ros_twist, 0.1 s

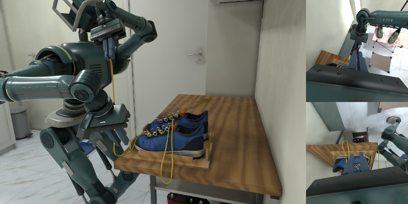R 450 -392 145, 11 48 -87, -97 -14 -20, 16. L 365 -293 382, 38 -58 -72, -92 -22 -31, 4. Base. Camera 795 -931 435, -39 88 -27, 92 40 -3

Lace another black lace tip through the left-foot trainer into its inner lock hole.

right_twist: {linear: {x: 0.000, y: 0.000, z: 0.000}, angular: {x: 0.00, y: 0.00, z: 0.00}}
right_gripper: {position: 0.016}
left_twist: {linear: {x: 0.034, y: -0.001, z: -0.237}, angular: {x: 0.24, y: 0.18, z: -0.04}}
left_gripper: {position: 0.000}
cmd_vel: {linear: {x: 0.000, y: 0.000}, angular: {z: 0.00}}
